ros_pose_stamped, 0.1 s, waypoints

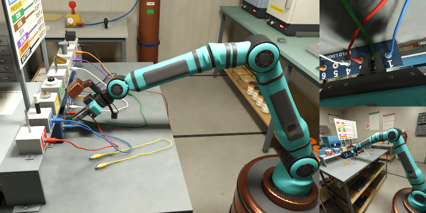R 1061 -51 863, 79 2 -61, -3 100 0, 14. Base. Camera 842 980 1521, -10 -86 -51, -99 9 4
pose: {position: {x: 1.0615, y: -0.0515, z: 0.8625}, orientation: {x: -0.013, y: 0.897, z: 0.005, w: 0.441}}
gripper: {position: 0.0135}
base: {forward: 0.0000, left: 0.0000, turn_left: 0.000}

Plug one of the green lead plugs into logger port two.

pose: {position: {x: 1.0619, y: -0.0516, z: 0.8628}, orientation: {x: -0.011, y: 0.897, z: 0.003, w: 0.442}}
gripper: {position: 0.0000}
base: {forward: -0.0001, left: -0.0001, turn_left: 0.000}
